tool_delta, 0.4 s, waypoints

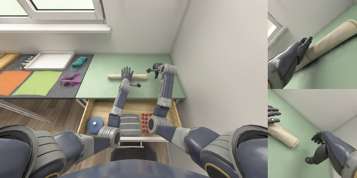R 173 518 532, -1 97 24, -3 -24 97, 70, tips 15 5 124, 21 89 125, 4 90 125, -13 90 122, -27 88 109. L -50 622 562, -1 87 50, -1 50 -87, 29, tips 55 -104 75, 27 -143 97, 4 -154 102, -18 -144 98, -40 -123 85. Base. Head 0 54. Camera 1426, 0 81 58, 100 0 0

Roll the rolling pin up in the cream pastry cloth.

R500500500500500500501t500500500i500500500m500500500r500500500l499503499 L499537481500500500500t501500500i500500500m500500500r500500500l500500500 B500500500
